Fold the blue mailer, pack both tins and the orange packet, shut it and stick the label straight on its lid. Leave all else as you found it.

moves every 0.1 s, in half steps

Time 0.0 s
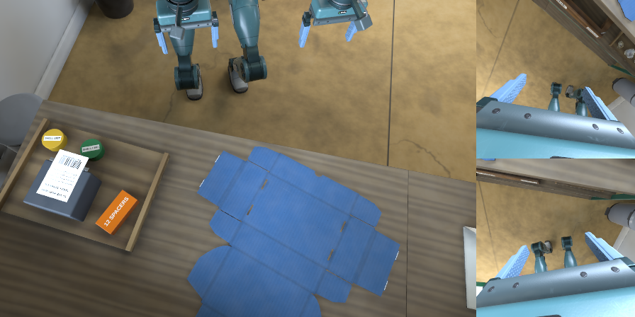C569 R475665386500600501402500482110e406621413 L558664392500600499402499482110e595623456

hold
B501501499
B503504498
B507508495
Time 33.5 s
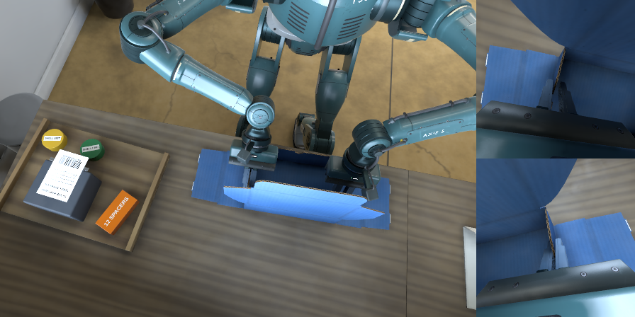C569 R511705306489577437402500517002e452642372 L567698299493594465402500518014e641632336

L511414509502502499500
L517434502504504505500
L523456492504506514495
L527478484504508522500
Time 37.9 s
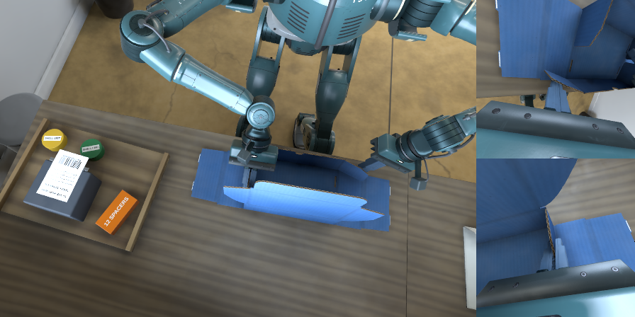C569 R511705306489577437402500518002e452642372 L583698316456590495412458522000e673641355

L468496442
L454496454
L445498467e452486461
L440500485
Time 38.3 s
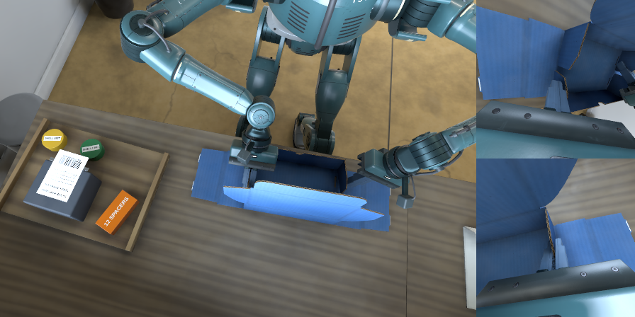C569 R511705306489577437402500518002e452642372 L573697308456590495412458522000e663640347

L436500501
L441502518
L447502535
L459504548
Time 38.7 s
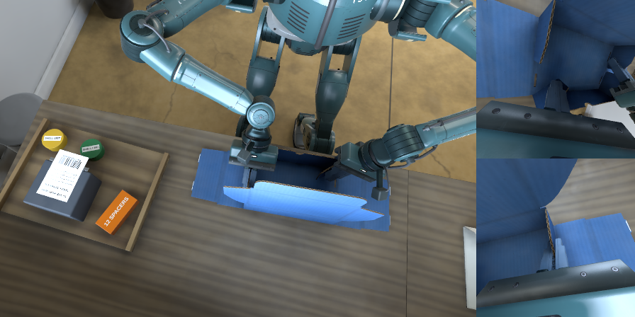C569 R511705306489577437402500518002e452642372 L560697313457590495412459522000e655638341

L472504551
L486504533
L500500508
L521492484e513494509
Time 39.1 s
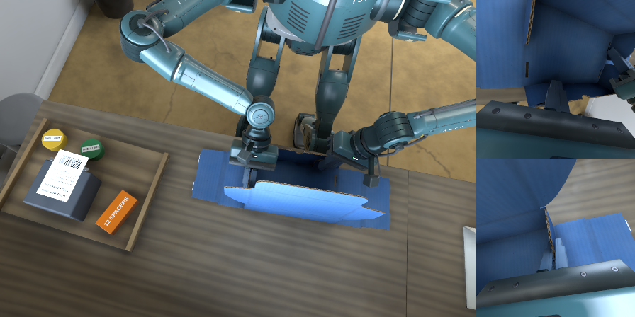C569 R511705306489577437401500517002e452642372 L558697319456590495412458522000e654637340

L542480470
L556466477
L556458485
L525454468
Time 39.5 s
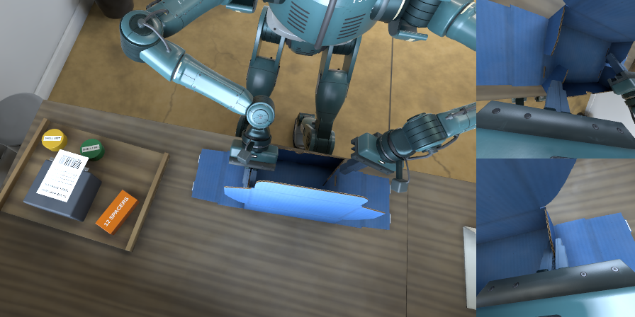C569 R511705306489577437401500517002e452642372 L570689314456590495412458522000e662636346

L498456447499500498500
L526478450499498488500e484478494
L573500464498496476500
L596510472498496471500
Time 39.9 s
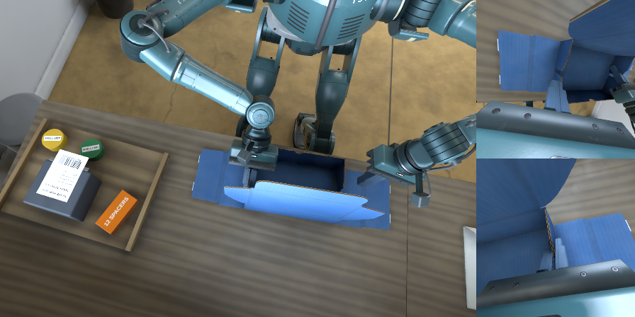C569 R511705306489577437401500517002e452642372 L579685305467594493407469521000e661632346

L598514473498496471500
L592526473498498471500
L583540471498498471500
L570556469497496474500e499506498
